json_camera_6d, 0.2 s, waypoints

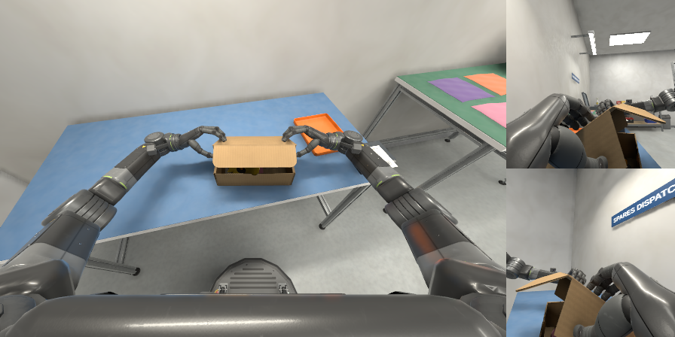R 134 -78 609, -86 49 16, -52 -80 -31, 54, tips 15 12 124, 21 81 125, 4 80 125, -12 78 122, -27 77 109. L -127 -76 608, 86 47 18, -51 81 30, 56, tips 15 -12 124, 21 -83 125, 4 -82 126, -12 -83 121, -28 -85 110. Base. Head 0 52. Camera 1391, 0 -60 -80
{"right": {"position": [0.134, -0.078, 0.609], "rotation": [0.022, 0.353, -0.935, -0.517, -0.797, -0.313], "gripper": 0.054, "thumb": [0.015, 0.012, 0.124], "index": [0.021, 0.081, 0.125], "middle": [0.004, 0.080, 0.125], "ring": [-0.012, 0.078, 0.122], "little": [-0.027, 0.077, 0.109]}, "left": {"position": [-0.127, -0.076, 0.608], "rotation": [0.003, 0.344, -0.939, -0.505, 0.811, 0.295], "gripper": 0.056, "thumb": [0.015, -0.012, 0.124], "index": [0.021, -0.083, 0.125], "middle": [0.004, -0.082, 0.126], "ring": [-0.012, -0.083, 0.121], "little": [-0.028, -0.085, 0.110]}, "base": [0.000, 0.000, 0.000], "head": [-0.001, 0.901]}

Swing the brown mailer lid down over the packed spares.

{"right": {"position": [0.135, -0.078, 0.610], "rotation": [0.031, 0.341, -0.940, -0.606, -0.742, -0.289], "gripper": 0.052, "thumb": [0.014, 0.014, 0.124], "index": [0.021, 0.080, 0.125], "middle": [0.004, 0.079, 0.125], "ring": [-0.012, 0.077, 0.122], "little": [-0.027, 0.077, 0.109]}, "left": {"position": [-0.129, -0.077, 0.608], "rotation": [0.006, 0.341, -0.940, -0.582, 0.765, 0.274], "gripper": 0.054, "thumb": [0.015, -0.013, 0.124], "index": [0.021, -0.082, 0.125], "middle": [0.004, -0.083, 0.125], "ring": [-0.012, -0.083, 0.121], "little": [-0.028, -0.085, 0.110]}, "base": [0.000, 0.000, 0.000], "head": [-0.001, 0.901]}
